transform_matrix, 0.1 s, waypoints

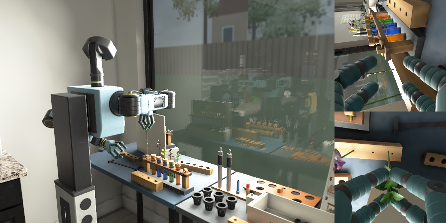R 445 99 270, 0 1 -100, -13 99 1, 0, tips 19 -9 129, 19 7 130, -19 7 129, -19 -8 129. L 289 151 130, 30 -92 -24, 1 26 -97, 30, tips 19 23 131, 19 -23 131, -19 -23 131, -19 23 131. Base. Camera -636 -1184 673, 69 70 -18, 71 -71 -2
right matrix: -0.991 -0.135 0.000 0.445 -0.135 0.991 0.005 0.099 -0.001 0.005 -1.000 0.270; gripper: 0.000; thumb: 0.019 -0.009 0.129; index: 0.019 0.007 0.130; middle: -0.019 0.007 0.129; ring: -0.019 -0.008 0.129
left matrix: -0.955 0.009 0.297 0.289 -0.284 0.258 -0.923 0.151 -0.085 -0.966 -0.244 0.130; gripper: 0.030; thumb: 0.019 0.023 0.131; index: 0.019 -0.023 0.131; middle: -0.019 -0.023 0.131; ring: -0.019 0.023 0.131
base: 0.000 0.000 0.000

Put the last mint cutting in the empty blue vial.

right matrix: -0.912 -0.410 0.001 0.427 -0.410 0.912 -0.003 0.055 0.000 -0.003 -1.000 0.301; thumb: 0.019 -0.004 0.127; index: 0.019 -0.003 0.125; middle: -0.019 0.002 0.127; ring: -0.019 0.000 0.126
left matrix: -0.955 0.009 0.297 0.289 -0.284 0.261 -0.923 0.150 -0.086 -0.965 -0.246 0.130; middle: -0.019 -0.024 0.131
base: 0.001 0.001 0.000
